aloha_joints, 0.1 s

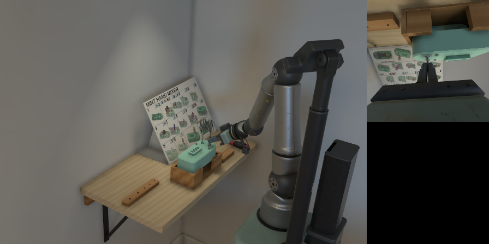R joints 28 7 -12 146 120 39 -150, 443 -179 149, 83 0 -56, 0 100 -1, 4. Torso joints 530. Base. Camera -376 1331 1080, 48 -75 -44, -83 -55 4
[0.480, 0.115, -0.215, 2.542, 2.092, 0.677, -2.625, 0.03, 0.530, 0.000, 0.000, 0.000]

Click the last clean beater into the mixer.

[0.478, 0.142, -0.215, 2.541, 2.090, 0.664, -2.626, 0.00, 0.529, 0.000, 0.000, 0.000]
